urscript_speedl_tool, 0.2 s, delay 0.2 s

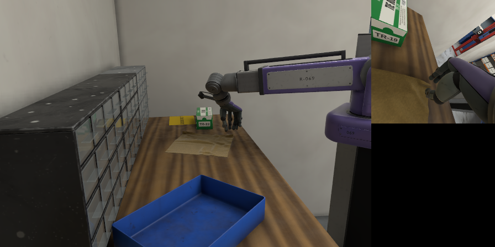R 177 373 1212, 1 100 -8, 67 6 74, 23, tips 15 28 122, 21 66 123, 4 67 123, -12 67 120, -28 71 108. Camera 423, -1 28 96, 100 3 0

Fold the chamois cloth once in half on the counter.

speedl(in_tool([0.000, 0.000, 0.000, 0.00, 0.00, 0.00]), a=5)
rq_move(192)
set_thumb([0.000, 0.000, 0.000])
set_index([0.000, 0.000, 0.000])
set_middle([0.000, 0.000, 0.000])
set_ring([0.000, 0.000, 0.000])
set_little([0.000, 0.000, 0.000])
